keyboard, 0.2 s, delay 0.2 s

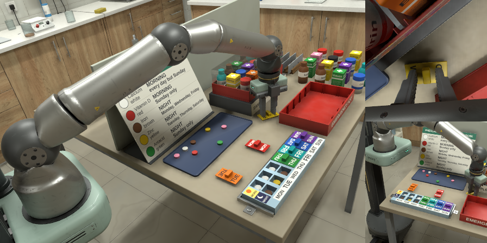R 218 569 911, 0 100 0, 96 0 29, 28. Camera 1412, -7 53 85, 99 13 0

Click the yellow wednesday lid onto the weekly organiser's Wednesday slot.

> d1 x20
